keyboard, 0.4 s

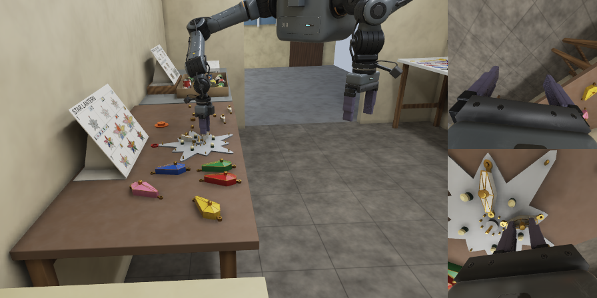R -105 500 1407, 0 100 0, 33 0 94, 29. L 398 301 953, 0 100 0, -81 0 -59, 94. Base. Camera 545, -1 39 92, 100 4 0

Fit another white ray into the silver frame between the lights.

R> d4 r39 w16 q1
